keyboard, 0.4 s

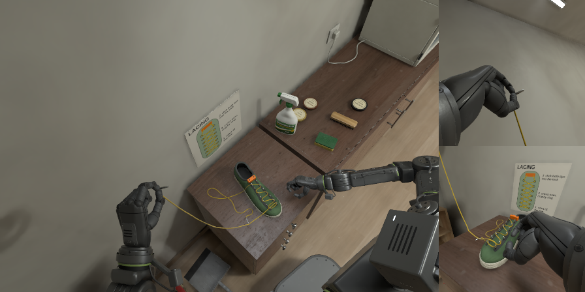R 180 1160 426, -58 74 -34, -73 -29 61, 5, tips 15 27 91, 15 52 91, 5 37 62, -8 33 56, -18 33 50. L -175 517 215, 29 32 90, 26 88 -39, 0, tips 14 -31 91, 16 -43 92, 6 -38 55, -9 -35 48, -18 -34 44. Base. Camera 1295, -9 86 50, 99 10 0

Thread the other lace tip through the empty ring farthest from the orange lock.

L> d10 f96 w12 k10 q4 l5
